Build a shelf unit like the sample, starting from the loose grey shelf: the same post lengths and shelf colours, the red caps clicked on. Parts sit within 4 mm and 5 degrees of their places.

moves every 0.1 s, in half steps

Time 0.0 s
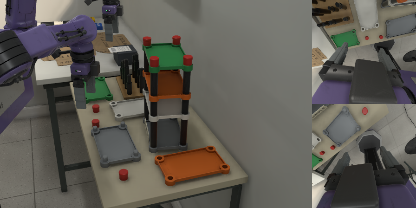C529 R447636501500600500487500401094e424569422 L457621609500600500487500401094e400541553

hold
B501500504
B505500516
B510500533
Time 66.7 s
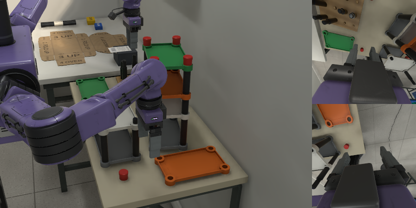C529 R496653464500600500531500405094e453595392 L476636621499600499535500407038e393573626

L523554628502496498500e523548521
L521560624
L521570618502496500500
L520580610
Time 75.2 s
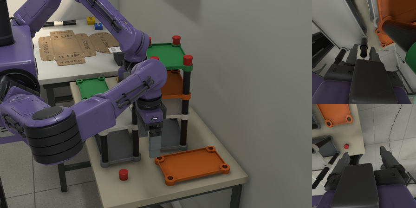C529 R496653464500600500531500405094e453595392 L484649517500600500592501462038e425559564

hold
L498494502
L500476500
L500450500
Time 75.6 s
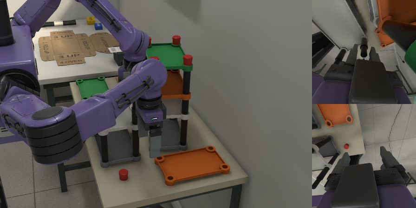C529 R496652464500600500531500405094e453595392 L484648517500600500592500462038e424559564

L500414500
L500388502e469474514
L499378508e468474518
L497384518500502500500
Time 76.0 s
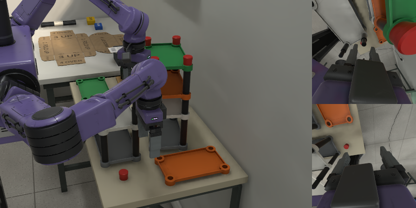C529 R496653464500600500531500405094e453595392 L484631517500600500592500462038e419554566

L495400538500504500500
L491418557500508500500
L488436585500512500500
L484456609500514500500e463488578
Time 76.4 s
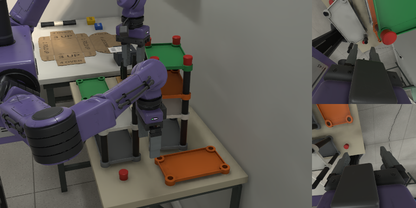C529 R496653464500600500531500405094e453595392 L483616526501600500591499458038e413550572

L481474625500516502500e462494593
L481492633500518502500e461502597
L480506637502518502500e461508597
L480516637502520500500e460514594
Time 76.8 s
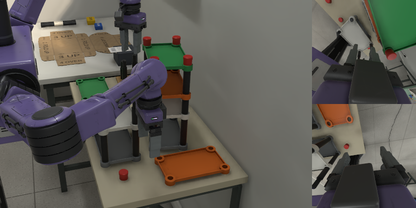C529 R496652464500600500531500405094e453595392 L480613548500600499586499449038e406550589

L480524637502518500500e460522592
L481528635502518500500e461528588
L481534635502518500500
L481536633502518500500
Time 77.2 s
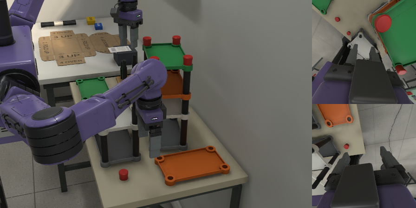C529 R496653464500600500531500405094e453595392 L476617571500600500580500440038e399554604

L481540631500518500500e461542576
L479542630500518500500e464548575
L479546630502518500500e464554571
L481548631502518500500e466554563
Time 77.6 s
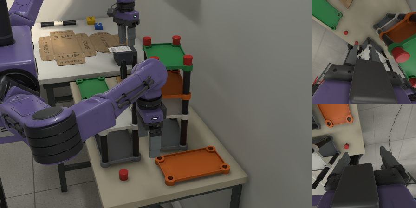C529 R496652464500600500531500405094e453595392 L473624594500600499573499431038e392562618

L482550629502518500500e467556557
L482550627502518500500e468556551
L483552625502516500500e471558547
L482552627502516500500
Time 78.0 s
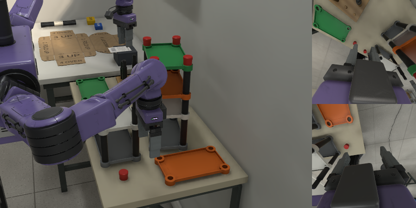C529 R496653464500600500531500405094e453595392 L470632613500600500566499425038e387572627

L482554627502516500500
L480556627500518500500
L481556625500518500500e485554528
L483558625502516500500e491552525
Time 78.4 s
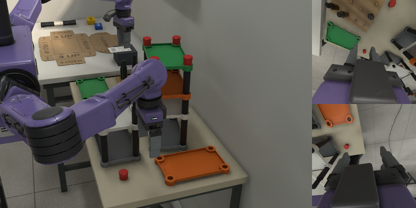C529 R496653464500600500531500405094e453595392 L466642638500600499557499418038e383581633

L483558625502516500500
L485560623502516500500
L483562621502516498500
L483562621502516498500
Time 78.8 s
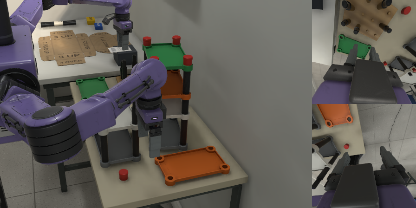C529 R496652464500600500531500405094e453595392 L463653659500600499548500412038e384589636

L484562615502516498500
L486560607502514500500
L490550584502512498500
L495538558502508498500e526526501
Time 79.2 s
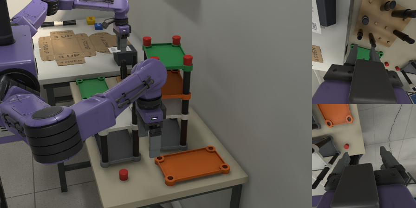C529 R496652464500600500531500405094e453595392 L460663678499600499540500409038e389594636

L500522531e514518501
Le506512501
hold
hold
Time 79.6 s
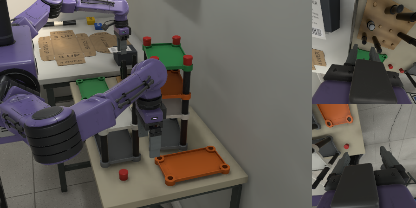C529 R496652464500600500531500405094e453595392 L460666682500600500539500408038e391597637

hold
L500500500
hold
L500508500
L500524498
L500546498
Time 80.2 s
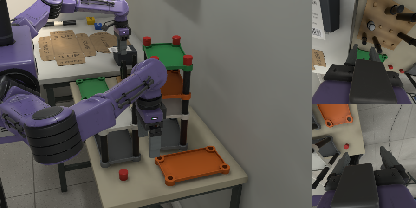C529 R496652464500600500531500405094e453595392 L460668682500600500539500408038e391597637

L500562498
L500568500
L500564500
L500554500
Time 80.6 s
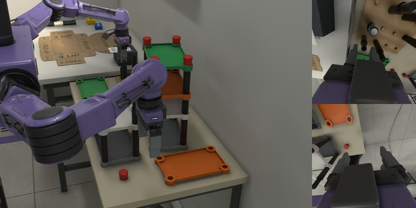C529 R496652464500600500531500405094e453595392 L460679681500600500539500408038e393600637

L500542500
L500528500
L500516500
hold
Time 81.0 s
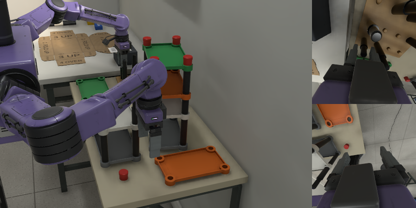C529 R496652464500600500531500405094e453595392 L460684681500600500539500408038e395602637

hold
L500500500500500500462
hold
hold
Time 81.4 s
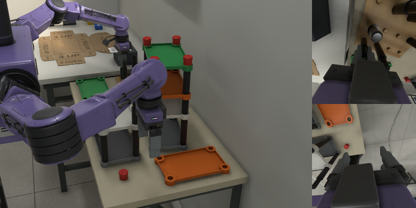C529 R496653464500600500531500405094e453595392 L460685681500600500539500408017e395603637

hold
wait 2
L500476500
L500450500
L498414500
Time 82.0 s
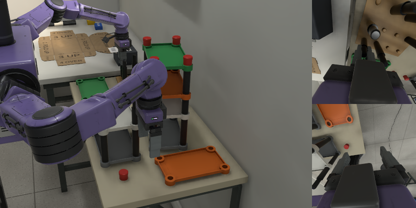C529 R496653464500600500531500405094e453595392 L460682682500600500539500408017e394601637

L498392500e478468500
L498380500e482466499
L500384498e487468495
L500402492
